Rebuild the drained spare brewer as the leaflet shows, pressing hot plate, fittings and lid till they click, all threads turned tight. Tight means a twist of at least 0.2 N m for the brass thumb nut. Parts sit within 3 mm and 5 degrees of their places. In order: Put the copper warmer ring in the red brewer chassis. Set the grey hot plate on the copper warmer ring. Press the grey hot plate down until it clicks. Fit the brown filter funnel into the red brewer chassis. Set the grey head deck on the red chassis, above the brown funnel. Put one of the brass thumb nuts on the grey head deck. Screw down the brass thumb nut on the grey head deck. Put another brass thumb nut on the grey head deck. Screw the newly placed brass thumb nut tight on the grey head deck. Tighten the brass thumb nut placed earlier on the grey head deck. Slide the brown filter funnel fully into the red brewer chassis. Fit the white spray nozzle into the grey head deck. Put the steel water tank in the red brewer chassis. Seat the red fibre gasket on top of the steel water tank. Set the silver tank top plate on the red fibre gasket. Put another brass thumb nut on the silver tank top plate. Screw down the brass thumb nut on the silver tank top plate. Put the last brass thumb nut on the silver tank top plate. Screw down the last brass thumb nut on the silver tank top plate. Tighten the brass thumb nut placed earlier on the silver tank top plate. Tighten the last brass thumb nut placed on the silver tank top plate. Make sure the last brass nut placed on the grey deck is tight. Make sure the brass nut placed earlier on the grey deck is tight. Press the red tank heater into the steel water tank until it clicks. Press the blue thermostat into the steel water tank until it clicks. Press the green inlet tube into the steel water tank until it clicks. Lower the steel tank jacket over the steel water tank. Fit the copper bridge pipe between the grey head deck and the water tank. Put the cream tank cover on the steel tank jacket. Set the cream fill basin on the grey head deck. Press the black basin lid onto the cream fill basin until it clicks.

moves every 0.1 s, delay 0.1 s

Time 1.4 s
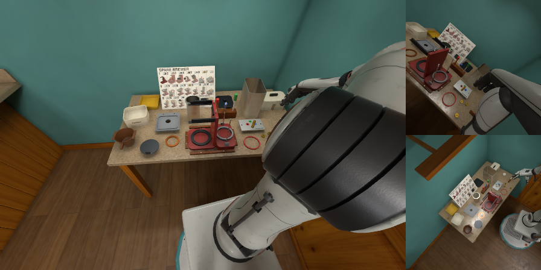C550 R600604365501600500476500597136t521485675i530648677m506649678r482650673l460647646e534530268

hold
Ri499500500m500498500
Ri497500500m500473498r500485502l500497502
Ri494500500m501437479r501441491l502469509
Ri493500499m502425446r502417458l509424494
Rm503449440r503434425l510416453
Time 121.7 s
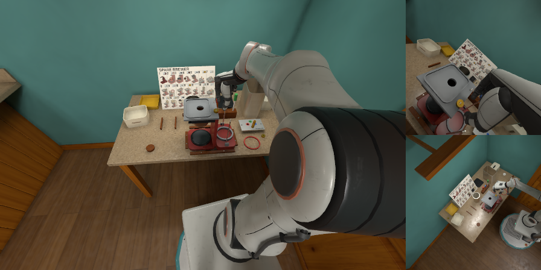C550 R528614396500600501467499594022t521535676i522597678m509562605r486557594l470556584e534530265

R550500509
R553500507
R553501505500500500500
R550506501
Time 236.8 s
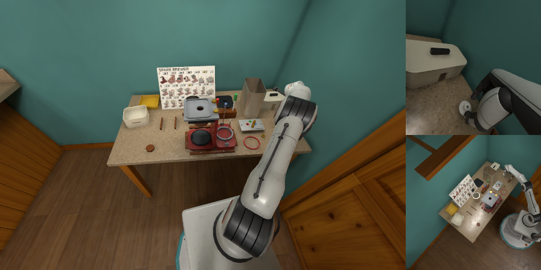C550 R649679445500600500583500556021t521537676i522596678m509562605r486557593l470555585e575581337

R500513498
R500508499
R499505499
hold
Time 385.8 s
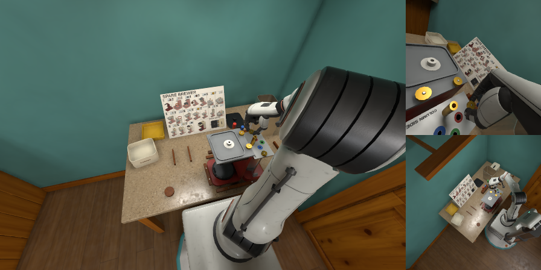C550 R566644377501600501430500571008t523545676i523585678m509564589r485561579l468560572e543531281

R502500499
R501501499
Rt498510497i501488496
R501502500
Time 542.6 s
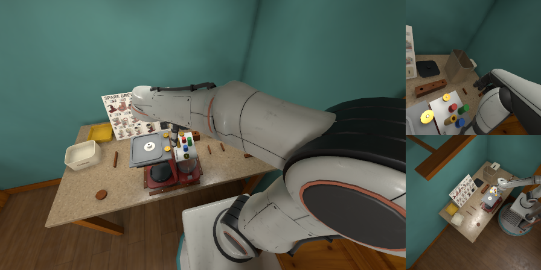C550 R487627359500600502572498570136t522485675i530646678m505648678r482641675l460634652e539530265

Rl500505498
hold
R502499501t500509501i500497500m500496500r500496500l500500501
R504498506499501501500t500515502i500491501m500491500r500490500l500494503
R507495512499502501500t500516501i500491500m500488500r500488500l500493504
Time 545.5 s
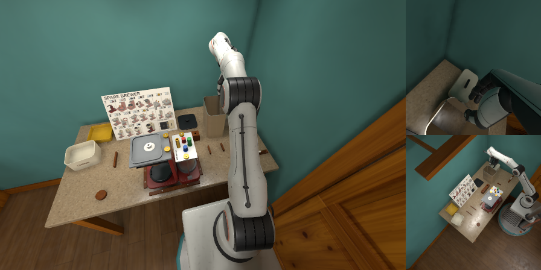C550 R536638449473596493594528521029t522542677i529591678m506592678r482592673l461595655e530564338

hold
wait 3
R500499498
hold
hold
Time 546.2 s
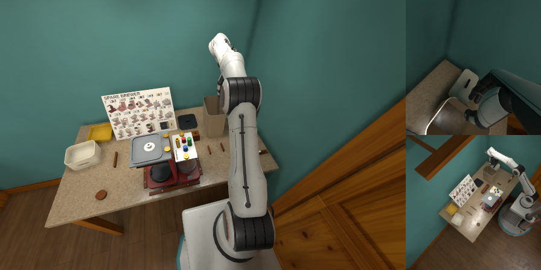C550 R535638449473596494594528521029t522542677i529591678m506592678r482592673l461595655e530564338

R500506499
R500514498
R499523498
R500525498501500500500
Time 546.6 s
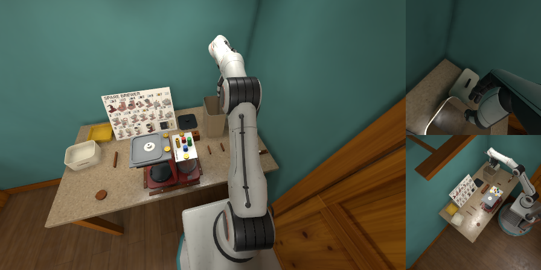C550 R535640449473596494594528521029t522542677i529591678m506592678r482592673l461595655e530564338

R500523498
R501515499
R500510499
R500506499
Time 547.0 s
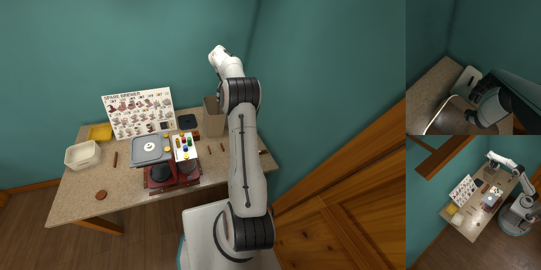C550 R535650448473596494594528521029t522542677i529591678m506592678r482592673l461595655e530565338

R500503499
hold
hold
hold
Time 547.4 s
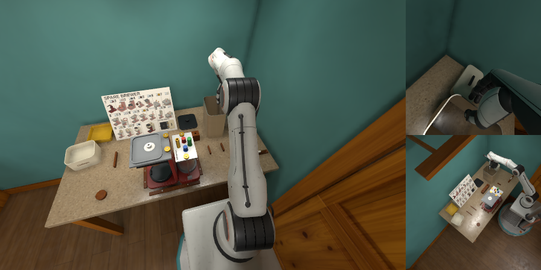C550 R535653448473596494594527521029t522542677i529591678m506592678r482592673l461595655e530565338

Rt500505500i500494500m499495500r500495500l500495500
hold
Rt500505500i500493500m500495500r500494500l500495500
Rt500505500i500493500m500494500r500495500l500495500
Rt500504500i500493500r500494500l500495500
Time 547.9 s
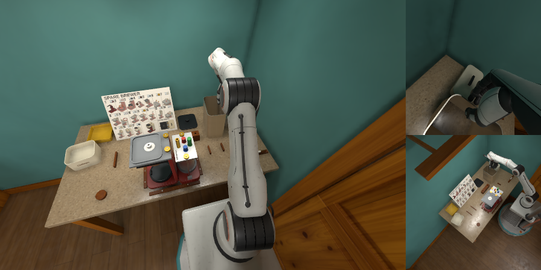C550 R535653448473596494594527521016t522547677i529584679m506586678r482585673l461589655e530565338

Rt500505500i500493500m500494500r500494500l500495500
Rt500505500i500493500m500494500r500494500l500495500
Rt499505500i500498499m500494500r500494500l501495500
Rt499505500m500494500r500495500l501495500
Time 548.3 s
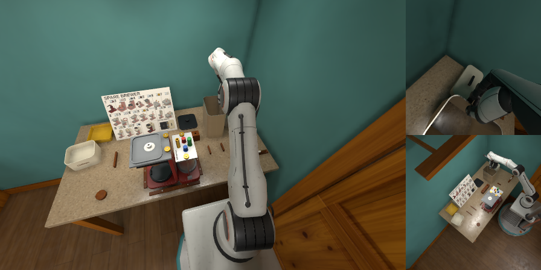C550 R535653448473596494594527521003t522553677i530576679m505578678r482578673l460582655e530565338

Rt501515495i499488496m501497498r500493500l500492500
Rt504530487i499479493m501494496
Rt506542479i498473489m501490494r501493497
Rr501493497
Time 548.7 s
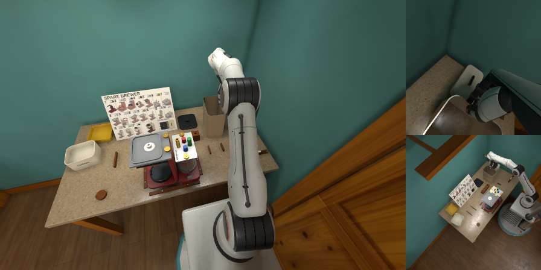C550 R535653448473596494594527521000t522555677i531574679m506574677r482572674l460574655e530565338

Rt505543479i497474489m500491496
Rr501494497
Ri498474488
hold
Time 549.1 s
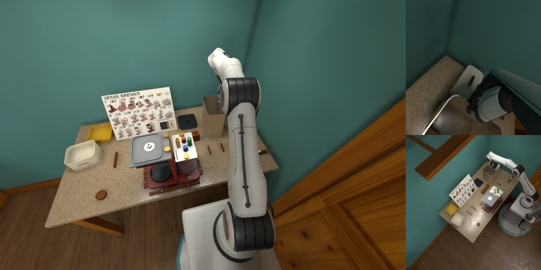C550 R535653449474596495594527521000t521555677i528573679m505573677r482570673l461573655e530565338

R500498499
R500495499
R500488498
R499478496
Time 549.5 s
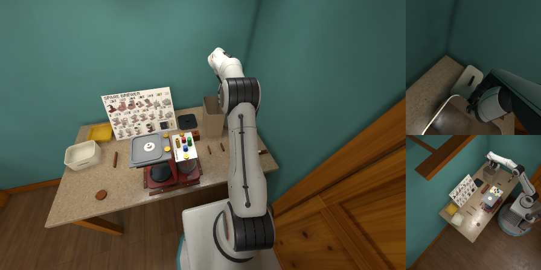C550 R535652448474596495594527521000t521555677i529574679m505573677r482570672l461573655e530565338

R497468493
R495459489499499501500
R493453484
R490450480499499501500
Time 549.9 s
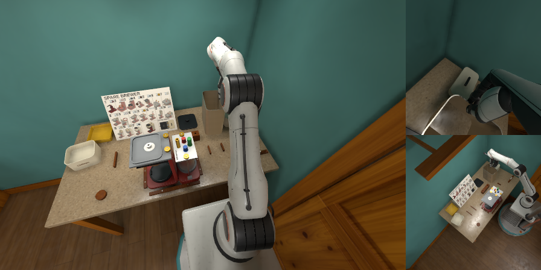C550 R534641446474596495594527521000t521555676i529574679m505573677r482570672l461573655e529560334

R489450478t506544478m501493496r501496498
R489450478499499501500
R489449478499498501500
R489450477
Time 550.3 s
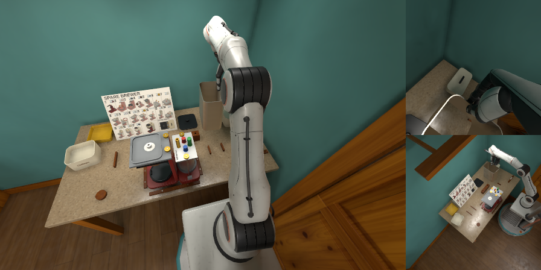C550 R529617436474596495594527523000t521555676i529574679m506573677r482570672l461573655e528551325

R489451477
R489450477499499501500
R489450478
R489450478498498501500
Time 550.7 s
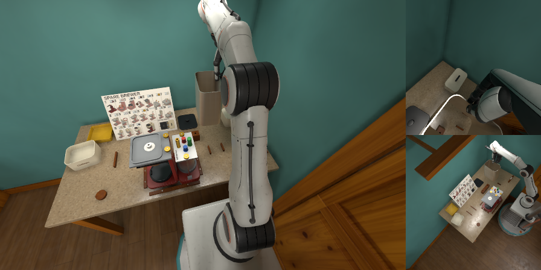C550 R524597426474596495593526524000t521555676i529574679m506573677r482570672l461573655e527545317

R488453476
R486459472
R483468467499499501500
R481478462499498501500
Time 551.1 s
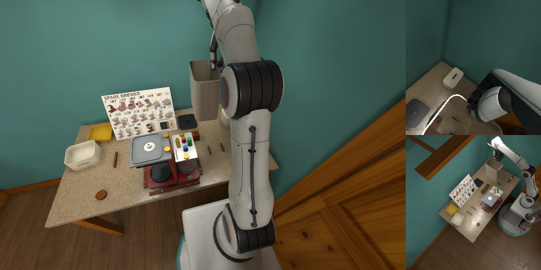C550 R518578416474596494593526525000t521555676i529574679m506573677r482570672l461573655e526542312

R479488457i499473488m500494497
R477494453
R476497451498499501500
R476498451
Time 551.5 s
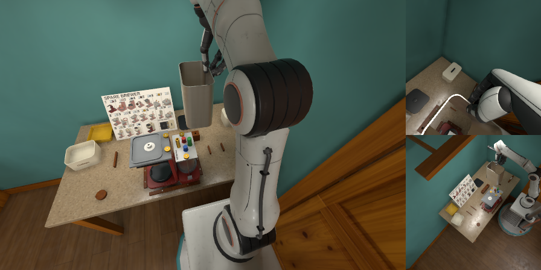C550 R509574397474596494593526527000t521555676i528574679m505573677r482570672l461573655e526535296

R476499451498499501500
R476500451
R479502457498498501500
R483505466
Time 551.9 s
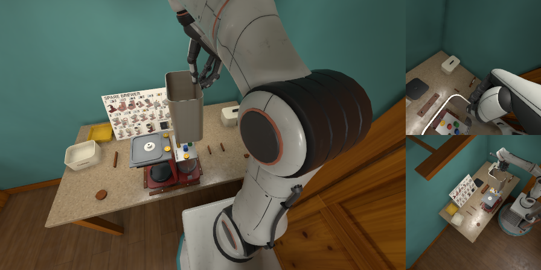C550 R498574377474596494592527528000t521555676i528574679m505573677r482570672l461573655e530531279

R488506476
R494506485
R498505493
hold
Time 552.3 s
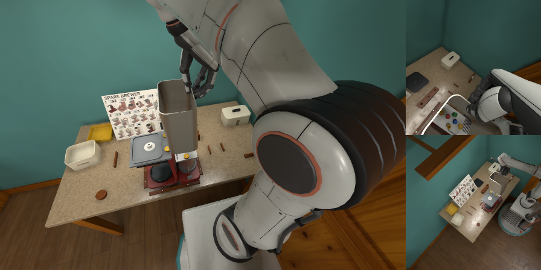C550 R494577368474596493592527529000t521555676i528574679m505573677r482570672l461573655e533530272

hold
hold
hold
hold
R501498499499500501500
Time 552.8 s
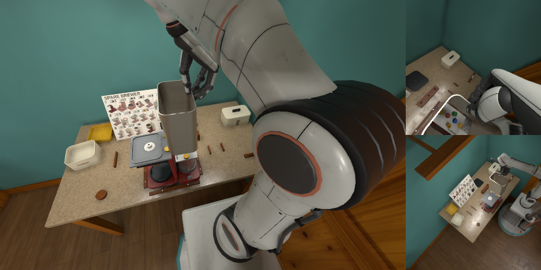C550 R494578368474596492592527528000t521555676i528574679m505573677r482570672l461573655e533530272

R502499499
hold
Rt507543479m501495498
hold
hold
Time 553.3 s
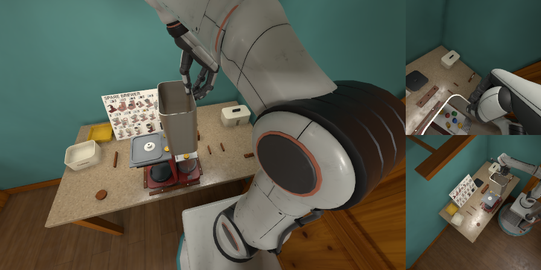C550 R494578368474596492592527528000t521556676i528574679m505573677r482570672l461573655e533530272

R502498500500499501500
R503498500501498501500
R504501500501498500500
R503504499501498500500
R502509499
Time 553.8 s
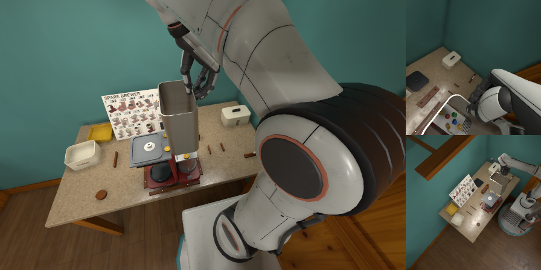C550 R495578368474596493591527531000t521556676i528574679m506573677r482570672l461573655e533530271

R502514499
R501517500
R500519499
R500518499
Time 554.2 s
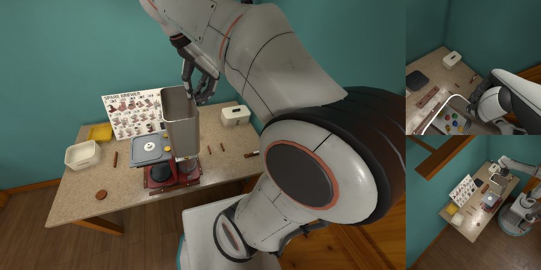C550 R495584368475596493591526532000t522555676i528574679m506573677r482570672l461573655e534530269

R501516499
R501511499
R501507499
Rt507543478i499472487r500497499
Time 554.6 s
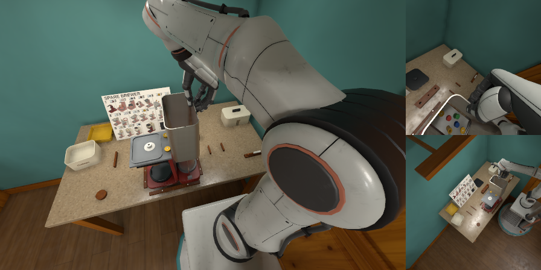C550 R495592368475596493591526532000t522556676i528574679m506573677r482570672l461573655e535530268

hold
hold
hold
R501500499
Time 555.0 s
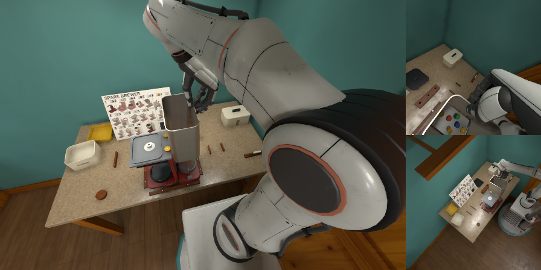C550 R495593368475597493591526532000t522555676i529574679m506574677r482570673l461573655e535530268

R500502499
R500506499
R500510500499500500500
R500515499m500495498r501495498
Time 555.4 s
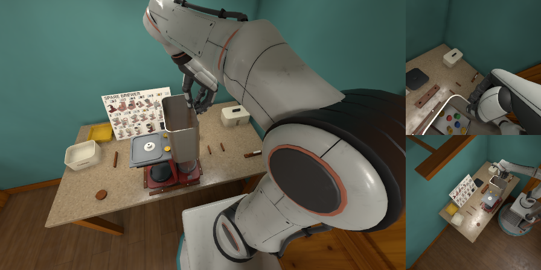C550 R494595368475597493591526532000t522555676i529574679m506574677r482570673l461573655e535530268

R500518499
R501522499
R502525499
R502528499
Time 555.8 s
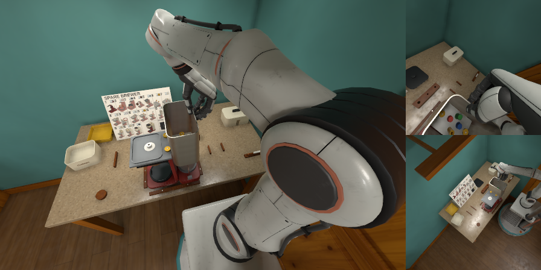C550 R494603368475597493591526532000t522555676i529574679m505574677r482570673l461573655e534530269

R502528499
R502529499
R501529499
R501529499
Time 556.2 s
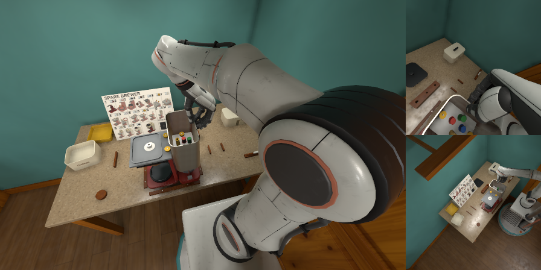C550 R494617368475597493591526532000t522555676i529574679m505573677r482570673l461573655e534530270

R501529498
R502527499
R502524499
R502517499
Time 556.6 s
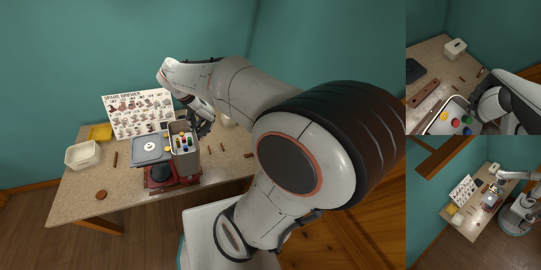C550 R494630368475597493591526532000t522555676i529574679m505573677r482570673l461573655e532530272

R501510499
R501504499
hold
hold
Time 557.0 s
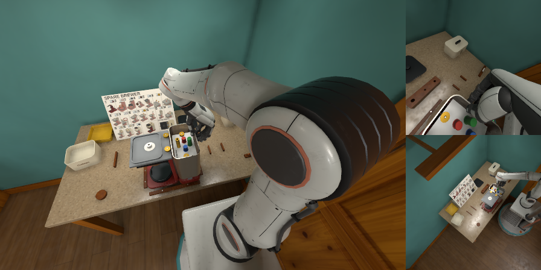C550 R494636367475597493591526532000t522555676i529574679m505573677r482570673l461573655e531530274

hold
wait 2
R501499500499501501500
R501501500498502501500
R501503500498502501500
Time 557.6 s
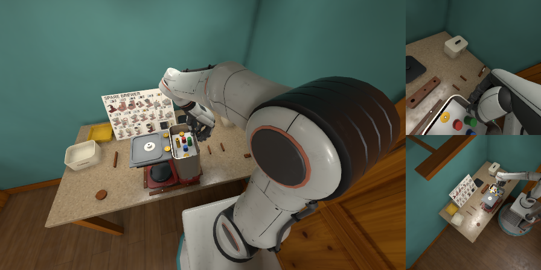C550 R494636368475597493591526531000t522555676i529574679m505573677r482570673l461573655e531530274

R501503500499502501500
R501503500
R502504500
R501504499
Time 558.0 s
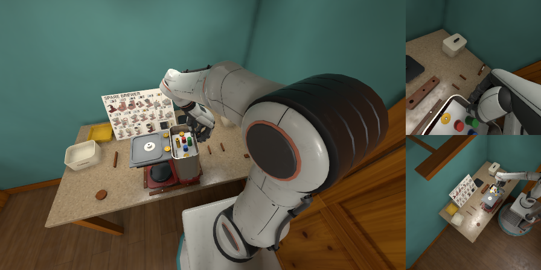C550 R494638368475596492592526529000t522555676i529574679m505573678r482570673l461573655e530530276

R501503499
R501503499t506543478m501496498r502494497
R501503500
R501503500
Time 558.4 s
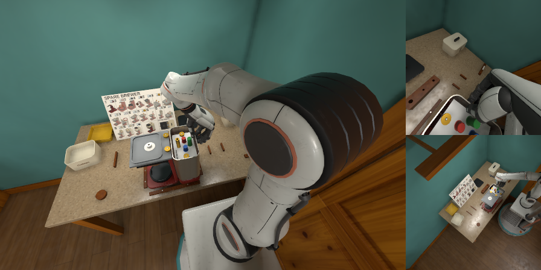C550 R494640368475596492592526529000t522555676i529574679m505574678r482570673l461573655e530531276

R501503499
R501504499
R501504499
R501503500
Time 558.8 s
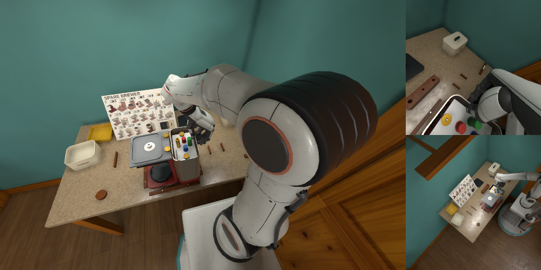C550 R494643368475596492592526529000t522555676i529574679m506574677r483570673l461573655e529531277

R501498499
hold
hold
hold
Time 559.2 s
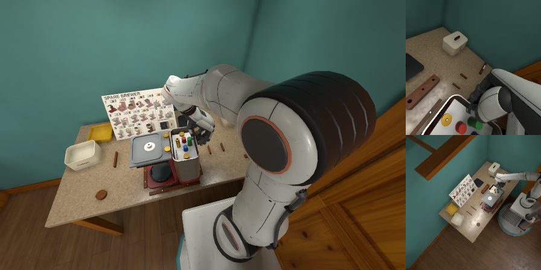C550 R494643368475596492592526529000t522555676i529574679m506574677r483570673l461573655e529531277

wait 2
Rt505542480i498474488r501495497
R501500500500500500500t502521492i499487495m500498499r500498499
Rt500499500i499500500m500501500r500500501
Ri500501500r500501500l500501500
Rt500500499i500502500m500502500r500502500l500502500
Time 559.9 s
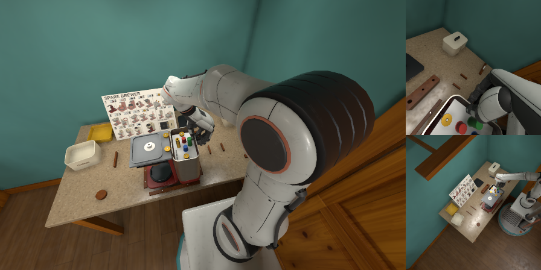C550 R494644368475597493592526529000t522553677i529574679m506574677r482570673l461573655e529531278

R501499499t500500499i500503500m500503500r500503500l500503500
R501499499t500499499i500504500m500504500r500504500l500504500
Rt500493500i500512500m500509500r500513500l500509500
Ri500508499r500510499
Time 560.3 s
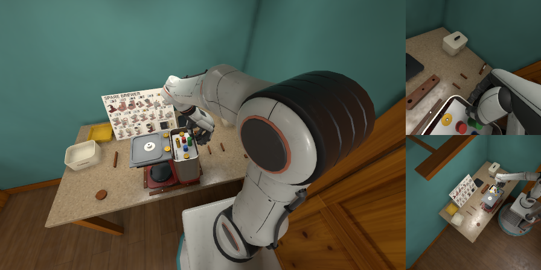C550 R494644368475597492592526529006t522550676i529578679m506577677r482574673l461576655e529531278

Rt500496500r500509500l500509500
Rt500502500m500502501l500506500
R501497500
R501494500
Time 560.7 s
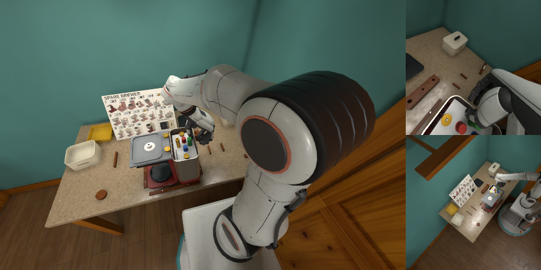C550 R494644368475596492592526529019t522545676i529585678m506585678r482586673l461587655e529531277

R500489500i501500500
R500484499
R501479499
R501476500
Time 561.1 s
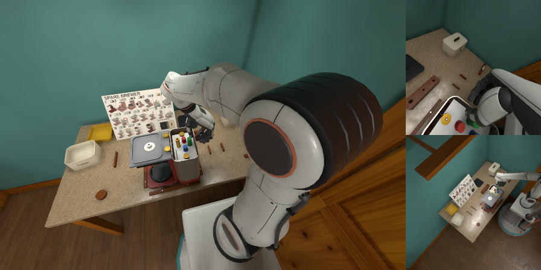C550 R494639368475596492592526529017t522547676i530585678m506585678r482586673l460589655e530530276

R500479500
R500485500
R500491500
hold
